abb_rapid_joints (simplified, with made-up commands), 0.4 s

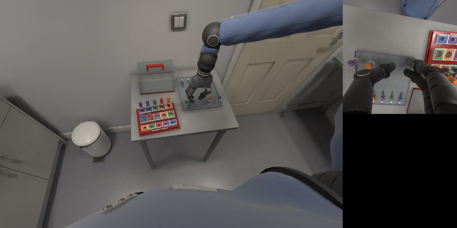R joints 95 44 -117 114 -65 -4 63, 656 -233 963, -2 5 -100, -7 100 5, 21, tips 0 -22 177, 15 22 179, -15 21 178. Torso joints 866. Base. Head -8 57. Camera 127 -16 1668, 53 -7 -84, -14 -99 0
MoveAbsJ [95.1,44.5,-116.9,114.1,-64.8,-4.2,63.2], v10, fine, tool0;
g_MoveTo 21.1;
Set_thumb [0.0,-22.4,177.0];
Set_index [15.2,21.6,178.6];
Set_middle [-15.2,20.9,178.3];
Set_torso [866.3];
Set_base [0.0,0.0,0.0];
Set_head [-8.1,57.3];

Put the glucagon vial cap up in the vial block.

MoveAbsJ [95.9,53.7,-119.4,108.4,-64.0,-2.5,48.6], v400, fine, tool0;
g_MoveTo 21.3;
Set_index [15.2,21.7,178.6];
Set_middle [-15.2,21.6,178.3];
Set_torso [874.9];
Set_base [0.0,-0.1,0.0];
Set_head [-8.1,57.1];
